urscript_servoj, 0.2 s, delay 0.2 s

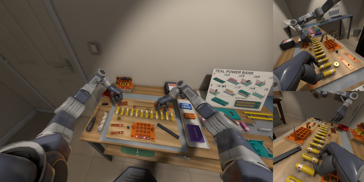R joints 19 67 -69 33 103 -96 -72, 524 -127 872, -42 1 -91, 0 100 1, 10, tips 15 29 124, 15 64 126, 6 44 74, -10 40 66, -21 39 60. L joints 26 70 -59 30 98 -107 -77, 527 207 922, -42 -9 -90, -1 100 -9, 10, tips 15 -29 124, 15 -64 125, 6 -44 74, -10 -40 66, -22 -39 60. Torso joints 593. Base. Camera 117 11 1458, 71 9 -69, 13 -99 0
servoj([0.3395, 1.1702, -1.2081, 0.5703, 1.7890, -1.6671, -1.2561]) # right
rq_move(228) # right
set_thumb([0.015, 0.029, 0.124]) # right
set_index([0.015, 0.064, 0.126]) # right
set_middle([0.006, 0.044, 0.074]) # right
set_ring([-0.010, 0.040, 0.066]) # right
set_little([-0.021, 0.039, 0.060]) # right
servoj([0.4579, 1.2213, -1.0333, 0.5204, 1.7082, -1.8739, -1.3469]) # left
rq_move(229) # left
set_thumb([0.015, -0.029, 0.124]) # left
set_index([0.015, -0.064, 0.125]) # left
set_middle([0.006, -0.044, 0.074]) # left
set_ring([-0.010, -0.040, 0.066]) # left
set_little([-0.022, -0.039, 0.060]) # left
set_torso([0.593])
set_base([0.000, 0.000, 0.0000])

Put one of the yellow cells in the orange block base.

servoj([0.3397, 1.1688, -1.2076, 0.5686, 1.7875, -1.6656, -1.2597]) # right
rq_move(247) # right
set_thumb([0.015, 0.034, 0.124]) # right
set_index([0.015, 0.059, 0.126]) # right
rq_move(228) # left
set_index([0.015, -0.065, 0.125]) # left
set_middle([0.006, -0.043, 0.075]) # left
set_little([-0.021, -0.039, 0.060]) # left
set_base([0.000, 0.000, -0.0002])
